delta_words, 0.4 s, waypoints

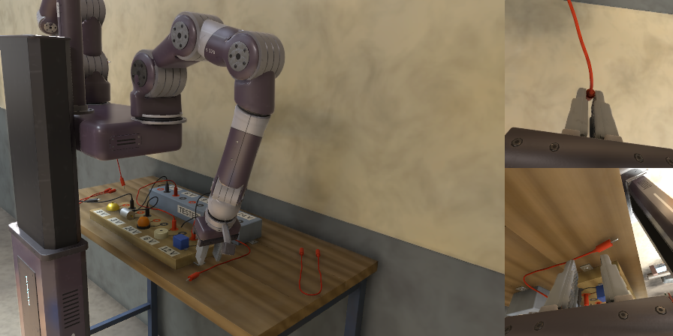R -84 460 939, -21 89 40, -87 1 -49, 33. L -540 22 1567, 46 51 73, -76 -19 62, 10. Base. Camera 1348, 1 25 97, 100 -5 0

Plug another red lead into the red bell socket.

R right 1 tipaway 0 L right 118 down 68 away 30 tipnear 8 cw 4 tipleft 10 close 10 B500500500
